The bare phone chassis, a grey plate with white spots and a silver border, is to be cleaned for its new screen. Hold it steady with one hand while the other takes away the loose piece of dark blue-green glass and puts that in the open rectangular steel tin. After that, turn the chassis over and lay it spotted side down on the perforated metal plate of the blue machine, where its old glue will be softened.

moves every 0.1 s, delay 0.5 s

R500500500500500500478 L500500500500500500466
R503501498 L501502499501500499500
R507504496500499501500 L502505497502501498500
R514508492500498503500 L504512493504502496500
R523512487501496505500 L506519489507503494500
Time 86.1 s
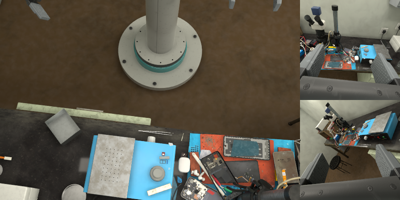C571 R434682382559517421426549455094 L560659366487514402402510515094

R532516482501495506500 L508525485509504493500
R536518479501495506500 L509529483511505492500
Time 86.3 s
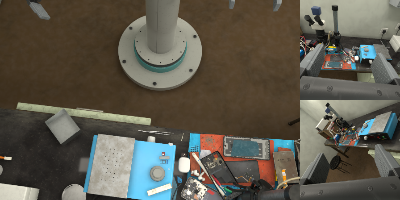C571 R435682382559517421426549455082 L561660366487515402402510515085

R539520477501494507500 L510532481512506491500
R540520477501494507500 L511532482511506491500
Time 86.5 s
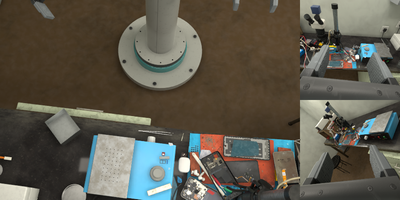C571 R437684380560518422425547454072 L561662364486518403402513516067

R540520477501494507500 L511533481511507492500
R539520478500494507500 L511533481512508492500
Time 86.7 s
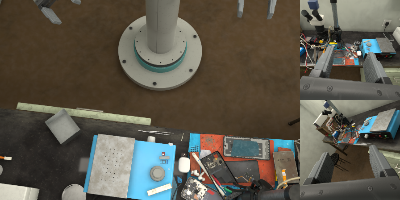C571 R444687377562521424425544451072 L563667361484525404403516520060

R539521477500494507500 L511534481512508492500
R539520477501494507500 L512535480512509493500
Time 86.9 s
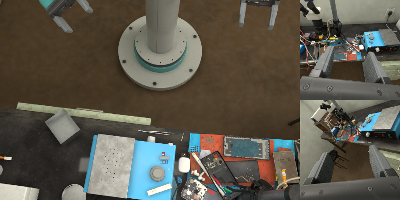C571 R453691372564525427425541448072 L565674357482535408406521526060

R540520477501494508500 L512536479511510494500
R539520478501494508500 L512536479511511494500
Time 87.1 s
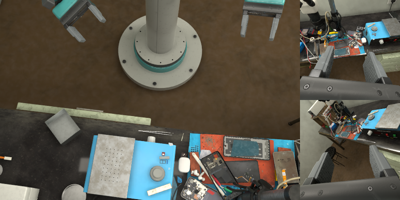C571 R462696367566529430425537445072 L568681353480543412409524533060

R539521477501494507500 L512538479511512495500
R539520478501494507500 L512537480510512496500
